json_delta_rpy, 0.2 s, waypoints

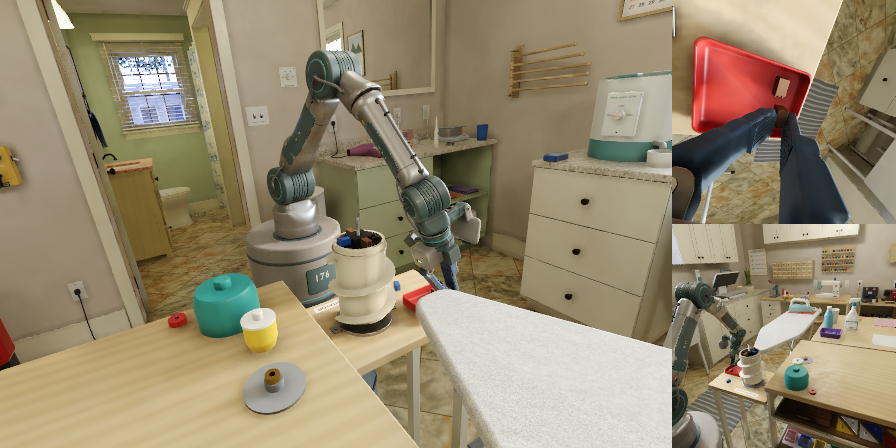R 596 34 47, 8 31 -95, 23 92 32, 12. Camera 947 -611 481, -71 62 -34, 68 73 -9

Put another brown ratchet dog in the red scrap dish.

{"arm": {"position": {"x": 0.0, "y": 0.1, "z": -19.3}, "rotation": {"roll": 0.0, "pitch": 0.0, "yaw": -0.1}, "grip": 0.08}}
